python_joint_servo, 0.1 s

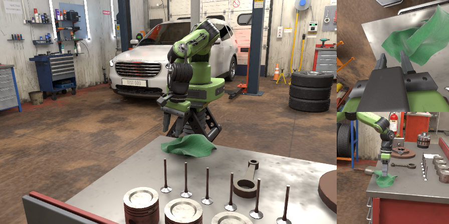R joints 59 70 -50 68 -50 41 -134, 105 -488 69, -19 0 -98, 98 1 -19, 41. Torso joints 327. Camera 518 -1287 410, -45 85 -29, 89 46 -3
arm.servo_j([1.027, 1.226, -0.871, 1.184, -0.873, 0.711, -2.347])
arm.gripper.move(0.041)
torso.move(0.327)

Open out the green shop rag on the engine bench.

arm.servo_j([1.126, 1.158, -0.833, 1.246, -0.969, 0.617, -2.414])
